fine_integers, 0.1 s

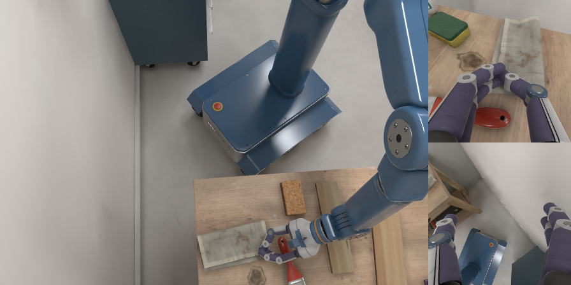R 536 -232 1123, 48 33 -81, 40 -91 -14, 126, tips 0 -75 146, 12 74 147, -12 74 147. L 516 505 788, 75 -23 -62, -30 -95 0, 0, tips 0 5 145, 12 0 146, -12 -1 147. Camera 637 442 1721, -19 -26 -95, -81 59 0
53626,-23197,112303,-27250,-5105,-8155,12610,0,-7488,14559,1152,7362,14675,-1151,7362,14675,51616,50510,78836,26840,-4135,13048,0,0,491,14547,1151,18,14646,-1152,-128,14658

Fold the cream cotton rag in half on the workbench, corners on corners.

53634,-23206,112298,-27265,-5097,-8148,12610,0,-7487,14560,1152,7360,14675,-1152,7360,14675,51580,51224,78888,26938,-4136,12787,0,0,-885,13843,1151,939,14175,-1152,897,14115
